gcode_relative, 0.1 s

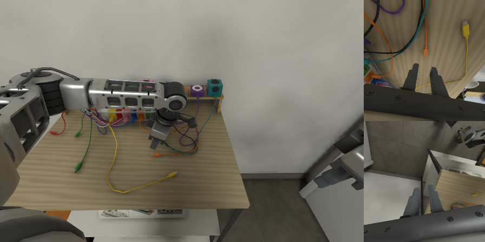R 392 -167 194, 11 14 -98, -78 63 0, 19. L 404 271 79, -9 35 -93, -97 -24 1, 26. Base. Head 25 42. Camera 116 35 504, 67 31 -67, 42 -91 0

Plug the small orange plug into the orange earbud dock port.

T2 G91 G1 X0.7 Y0.3 Z-12.1 A0.0 B-0.1 C1.3 S25.9
